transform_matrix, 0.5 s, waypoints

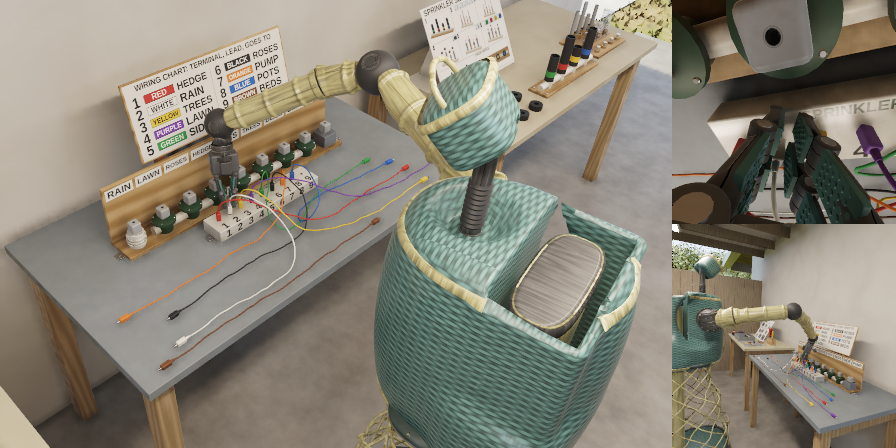R 857 -198 73, -25 20 -95, -62 -79 0, 12. Base. Camera -266 944 1355, 41 -64 -65, -82 -58 5
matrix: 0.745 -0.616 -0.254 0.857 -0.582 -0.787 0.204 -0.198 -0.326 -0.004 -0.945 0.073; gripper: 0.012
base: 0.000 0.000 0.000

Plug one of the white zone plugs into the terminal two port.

matrix: 0.748 -0.616 -0.247 0.857 -0.585 -0.787 0.194 -0.197 -0.314 0.000 -0.950 0.060; gripper: 0.000
